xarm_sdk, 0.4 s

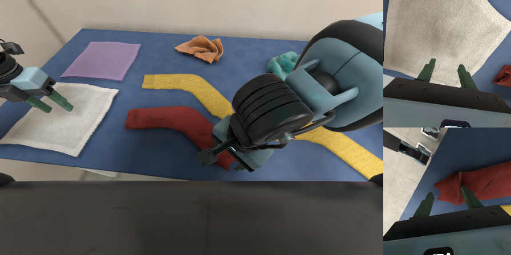R 316 -98 30, 0 0 -100, 74 67 0, 68. L 457 414 62, 0 0 -100, 9 -100 0, 55. Base. Head 0 61. Camera 214 0 375, 48 0 -88, 0 -100 0
right.set_servo_cartesian([315.5, -98.3, 29.8, 179.8, -0.2, 132.4])
right.set_gripper_position(522)
left.set_servo_cartesian([457.1, 413.8, 61.7, 179.8, -0.1, 5.3])
left.set_gripper_position(426)
base.move(0.0, 0.0, 0.0)
head.move(0.1, 61.1)

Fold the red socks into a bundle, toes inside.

right.set_servo_cartesian([315.9, -98.1, 13.8, 179.8, -0.2, 132.4])
left.set_servo_cartesian([457.2, 413.8, 61.7, 179.7, -0.1, 5.3])
base.move(0.0, 0.2, 0.0)
